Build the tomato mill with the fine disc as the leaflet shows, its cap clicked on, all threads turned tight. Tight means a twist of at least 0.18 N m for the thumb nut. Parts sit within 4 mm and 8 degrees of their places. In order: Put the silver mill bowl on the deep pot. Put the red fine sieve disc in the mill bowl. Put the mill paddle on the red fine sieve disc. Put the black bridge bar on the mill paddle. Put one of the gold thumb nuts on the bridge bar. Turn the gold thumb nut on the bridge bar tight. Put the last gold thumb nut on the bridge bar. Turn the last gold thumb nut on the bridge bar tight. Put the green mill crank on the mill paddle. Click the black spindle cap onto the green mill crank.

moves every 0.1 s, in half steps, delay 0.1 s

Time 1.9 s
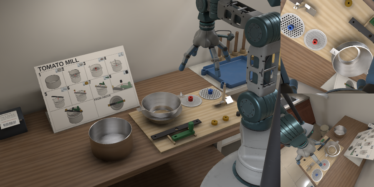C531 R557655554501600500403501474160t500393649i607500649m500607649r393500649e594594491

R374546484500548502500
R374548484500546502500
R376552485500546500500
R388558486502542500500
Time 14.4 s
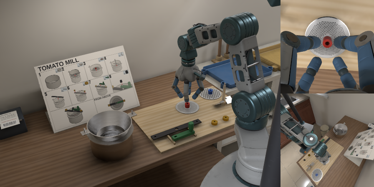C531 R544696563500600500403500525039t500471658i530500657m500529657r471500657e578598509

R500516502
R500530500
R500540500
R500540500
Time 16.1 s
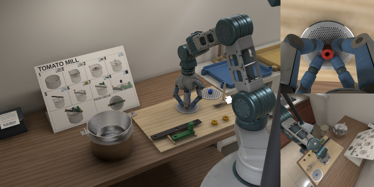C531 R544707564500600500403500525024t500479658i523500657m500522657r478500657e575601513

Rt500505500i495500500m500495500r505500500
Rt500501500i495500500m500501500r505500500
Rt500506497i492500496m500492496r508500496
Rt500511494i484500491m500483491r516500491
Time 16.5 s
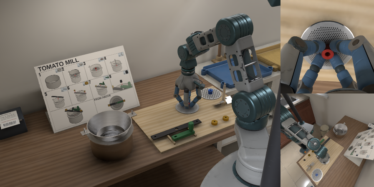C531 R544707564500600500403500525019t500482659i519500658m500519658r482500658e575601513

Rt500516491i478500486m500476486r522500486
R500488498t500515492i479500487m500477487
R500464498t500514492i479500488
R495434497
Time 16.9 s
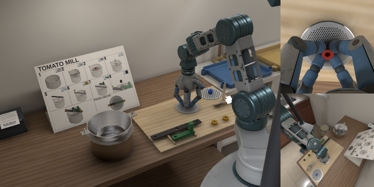C531 R544706564500600500403500525015t500484657i518500657m500518657r483500657e576601513

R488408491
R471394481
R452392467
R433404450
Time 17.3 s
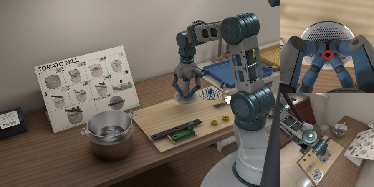C531 R541689562500600500403500525015t500484657i518500657m500518657r483500657e578597505

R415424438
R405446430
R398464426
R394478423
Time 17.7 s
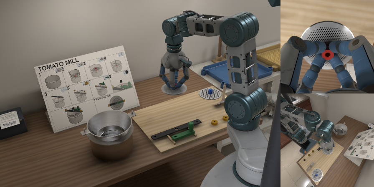C531 R525672550500600500403500525015t500484657i518500657m500518657r483500657e574595498

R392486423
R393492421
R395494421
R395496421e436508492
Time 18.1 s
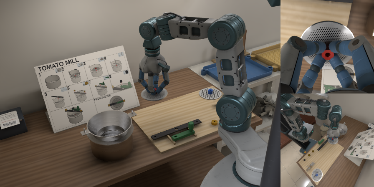C531 R503669533500600500403500525015t500484657i518500657m500518657r483500657e563595494

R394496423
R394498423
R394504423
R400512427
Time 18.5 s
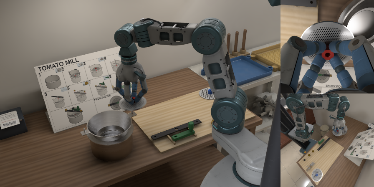C531 R481668517501600500403500525015t500484657i518500657m500518657r483500657e548597491

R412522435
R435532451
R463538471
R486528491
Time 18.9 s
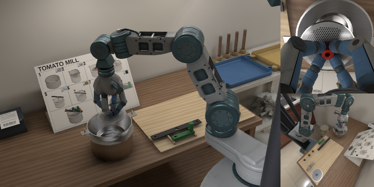C531 R462673503501600500403501525015t500484657i518500657m500518657r483500657e532601487

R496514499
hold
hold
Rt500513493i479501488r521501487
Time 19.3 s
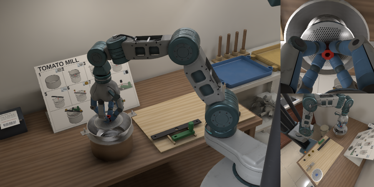C531 R460677502500600500403500525015t500484657i518500657m500518657r483500657e530602487

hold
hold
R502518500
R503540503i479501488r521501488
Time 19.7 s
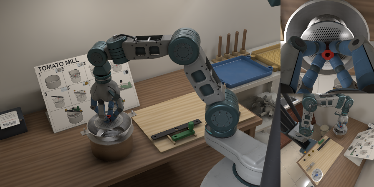C531 R460677502500600500403500525015t500484657i518500657m500518657r483500657e530602487

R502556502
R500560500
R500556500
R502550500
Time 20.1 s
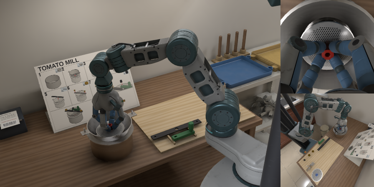C531 R460689502500600500403500525015t500484657i518500657m500518657r483500657e529603488

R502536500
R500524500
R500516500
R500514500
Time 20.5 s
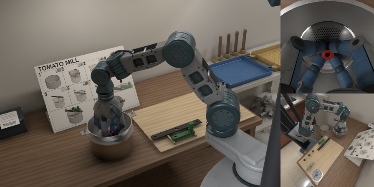C531 R461696502500600500403500525015t500484657i518500657m500518657r483500657e527605488

R500508500t500513494i479501488r521501488
Ri479501488r521501488
Ri479501488r521501488
Ri479501488r521501488
Ri479501488r521501488
Rt500507497i489501495m500488495r511501495
Rt500500499i500500499m500499500r501500500
Rt500498500i502500500m500502500r498500500
Rt500496500i504500500m500504500r496500500
Rt500494500i506500500m500506499r494500499
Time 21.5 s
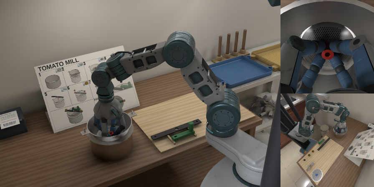C531 R461697502500600500403500525019t500482657i520500657m500519658r482500657e526605488

Rt500494500i506500500m500506500r494500500
Ri503500500m500503500
hold
hold
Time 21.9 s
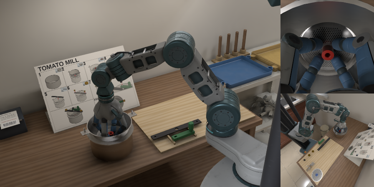C531 R461697502500600500403500525031t500475657i525500657m500525657r475500657e526605488

hold
R500486500
R500462500
R500430500
R500402500
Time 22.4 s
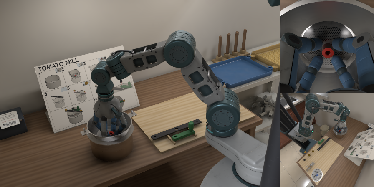C531 R461694502500600500403500525031t500475657i525500657m500525657r475500657e527604488

R520394511
R559410529
R595436550
R614462558e600478520
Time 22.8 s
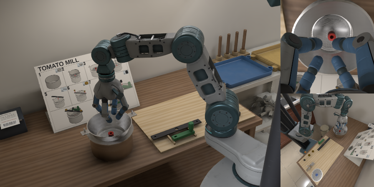C531 R466674505500600500403500524031t500475657i525500657m500525657r475500657e536600487

R620482561
R623494562
R623498562
R623502562
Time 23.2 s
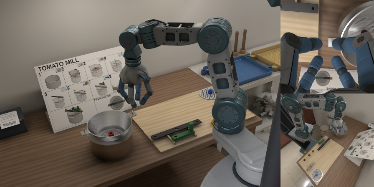C531 R490669517499600500403499525031t500475657i525500657m500525657r475500657e557595491

R623502564
R623502562
R622502562
R622502562
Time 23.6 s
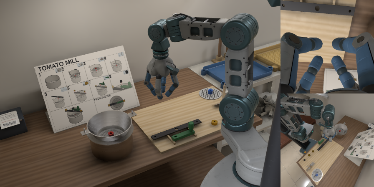C531 R516669530499600500403499524031t500475657i525500657m500525657r475500657e575594490

R621500564
R623500564
R623502562
R622504562
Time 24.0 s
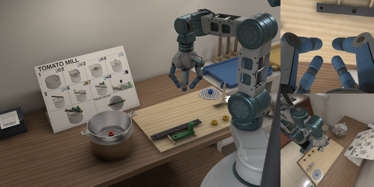C531 R541669544499600500403499524031t500475657i525500657m500525657r475500657e588594489

R622504562
R622506562e536502520
R616512559e535502526
R607516554
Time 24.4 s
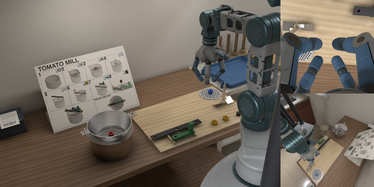C531 R567670557500600500403500524031t500475657i525500657m500525657r475500657e595594492

R583522543
R553528528
R526524514
R507512506
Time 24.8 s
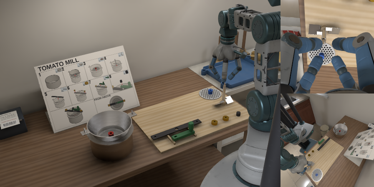C531 R585675566500600499403500524031t500475657i525500657m500525657r475500657e600595497

hold
hold
hold
R500500498
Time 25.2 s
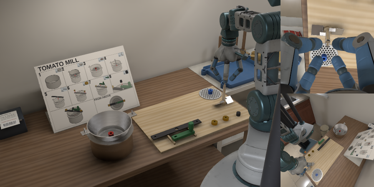C531 R586677567500600500403500524031t500475657i525500657m500525657r475500657e600595498

R500510498
R500530498
R500548500
R500556500
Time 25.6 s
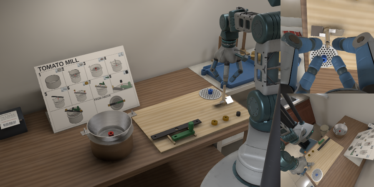C531 R586679567500600500403500524031t500475657i525500657m500525657r475500657e600595498

R500554500
R500548500
R500534500
hold
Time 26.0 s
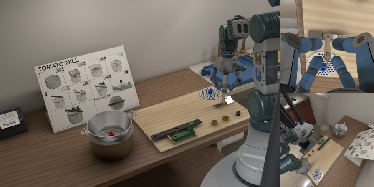C531 R586690567500600500403500525031t500475657i525500657m500525657r475500657e600596502

hold
hold
hold
Rt500504500i496500500m500496500r504500500
hold
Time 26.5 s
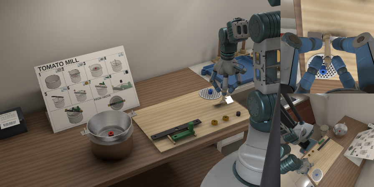C531 R586692567500600500403500525031t500475657i525500657m500525657r475500657e599596503

Rt500504500i496500500m500496500r505500500
Rt500504500i496500500m500496500r505500500
Rt500504500i496500500m500496500r505500500
Rt500504500i496500500m500496500r505500500
